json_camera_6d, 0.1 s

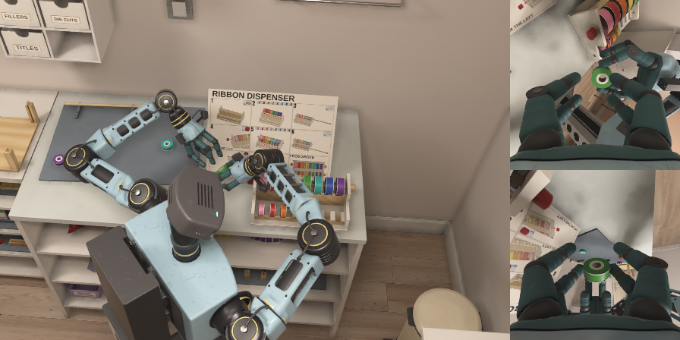R -83 13 1780, -54 18 82, -57 63 -52, 50, tips 19 -33 131, 19 33 131, -19 29 133, -19 -24 132. L -136 -36 1777, 58 77 27, 58 -15 -80, 38, tips 18 27 131, 19 -27 131, -19 -28 131, -19 27 131. Base. Camera 1544, 2 -63 -77
{"right": {"position": [-0.083, 0.013, 1.780], "rotation": [0.612, 0.753, 0.243, -0.574, 0.633, -0.518], "gripper": 0.050, "thumb": [0.019, -0.033, 0.131], "index": [0.019, 0.033, 0.131], "middle": [-0.019, 0.029, 0.133], "ring": [-0.019, -0.024, 0.132]}, "left": {"position": [-0.136, -0.036, 1.777], "rotation": [0.578, -0.620, 0.531, 0.576, -0.152, -0.804], "gripper": 0.038, "thumb": [0.018, 0.027, 0.131], "index": [0.019, -0.027, 0.131], "middle": [-0.019, -0.028, 0.131], "ring": [-0.019, 0.027, 0.131]}, "base": [0.000, 0.000, 0.000]}

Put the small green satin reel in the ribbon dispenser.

{"right": {"position": [-0.030, 0.028, 1.775], "rotation": [0.740, 0.644, 0.194, -0.494, 0.716, -0.494], "gripper": 0.050, "thumb": [0.019, -0.034, 0.131], "index": [0.019, 0.033, 0.131], "middle": [-0.019, 0.016, 0.130], "ring": [-0.019, -0.009, 0.128]}, "left": {"position": [-0.170, -0.060, 1.806], "rotation": [0.508, -0.635, 0.582, 0.689, -0.106, -0.717], "gripper": 0.039, "thumb": [0.019, 0.028, 0.130], "index": [0.019, -0.027, 0.131], "middle": [-0.019, -0.027, 0.130], "ring": [-0.019, 0.028, 0.131]}, "base": [0.000, 0.000, 0.000]}
